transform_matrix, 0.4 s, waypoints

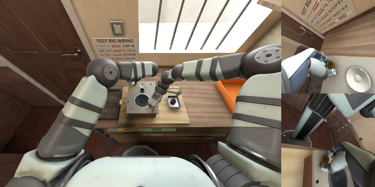R 381 -80 123, 1 1 -100, -74 68 0, 16, tips 12 19 104, 13 59 105, 5 36 62, -8 34 55. L 574 57 123, -1 1 -100, -63 -78 0, 15, tips 13 -20 105, 12 -60 105, 6 -36 62, -8 -34 55. Base. Head 0 55. Camera 128 -1 637, 57 0 -82, 0 -100 0
right matrix: -0.676 -0.737 0.005 0.381 -0.737 0.676 0.008 -0.080 -0.010 0.002 -1.000 0.123; gripper: 0.016; thumb: 0.012 0.019 0.104; index: 0.013 0.059 0.105; middle: 0.005 0.036 0.062; ring: -0.008 0.034 0.055
left matrix: 0.780 -0.626 -0.010 0.574 -0.626 -0.780 0.006 0.057 -0.012 0.002 -1.000 0.123; gripper: 0.015; thumb: 0.013 -0.020 0.105; index: 0.012 -0.060 0.105; middle: 0.006 -0.036 0.062; ring: -0.008 -0.034 0.055
base: 0.000 0.000 0.000
head: 0.002 0.960

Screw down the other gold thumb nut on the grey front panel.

right matrix: -0.683 -0.731 0.005 0.380 -0.731 0.683 0.009 -0.079 -0.010 0.002 -1.000 0.123; gripper: 0.011; thumb: 0.013 0.023 0.104; index: 0.013 0.056 0.105; ring: -0.008 0.034 0.056
left matrix: 0.774 -0.633 -0.010 0.574 -0.633 -0.774 0.006 0.057 -0.012 0.002 -1.000 0.123; gripper: 0.010; thumb: 0.013 -0.025 0.105; index: 0.012 -0.056 0.105; middle: 0.006 -0.036 0.063
